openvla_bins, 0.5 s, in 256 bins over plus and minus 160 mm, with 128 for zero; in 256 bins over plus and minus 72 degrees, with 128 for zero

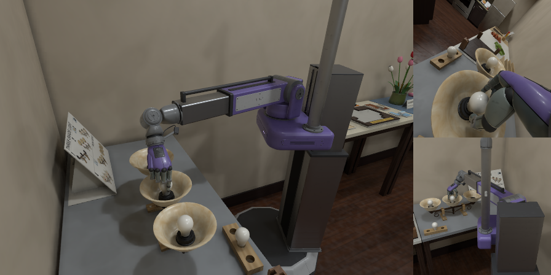R -143 158 885, -2 90 44, 37 42 -83, 31, tips 15 13 122, 15 82 123, 6 36 87, -8 32 78, -18 32 70. Base. Camera 726, 1 -90 -44

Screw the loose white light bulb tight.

128 128 128 128 130 129 65 128 133 128 128 123 128 128 128 128 128 128 128 128 128 128 128 128 128
